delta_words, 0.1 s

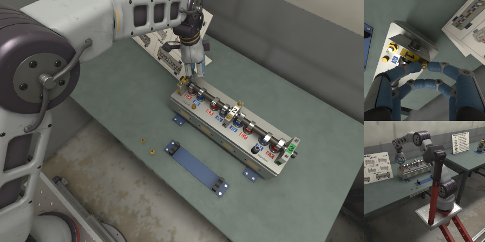R 47 579 463, 20 98 -1, 9 -1 100, 9, tips 18 -12 130, 18 13 131, -18 6 129, -18 -5 130. Base. Camera 1639, -1 91 42, 100 1 0

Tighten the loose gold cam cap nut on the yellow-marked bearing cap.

R left 2 down 1 near 9 cw 29 close 9t500509495i500482489m500488492r500513492
